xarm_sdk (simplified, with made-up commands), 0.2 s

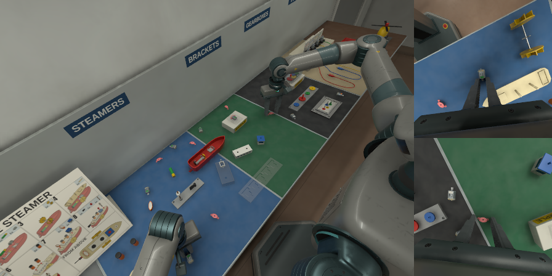R 557 -366 15, 0 0 -100, 54 84 0, 44. L 391 383 17, 0 0 -100, 29 96 0, 17. Base. Camera 173 387 786, 51 -40 -76, -70 -70 -11
right.set_servo_cartesian([557.4, -365.5, 15.1, 179.9, -0.1, 147.6])
right.set_gripper_position(295)
left.set_servo_cartesian([391.1, 383.3, 16.8, -180.0, 0.1, 163.3])
left.set_gripper_position(114)
base.move(0.0, 0.0, 0.0)

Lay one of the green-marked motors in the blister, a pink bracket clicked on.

right.set_servo_cartesian([557.4, -365.6, 15.2, 179.9, -0.1, 147.6])
right.set_gripper_position(33)
left.set_servo_cartesian([390.9, 383.3, 17.3, -180.0, 0.1, 163.3])
left.set_gripper_position(6)
base.move(-0.2, -0.2, 0.0)
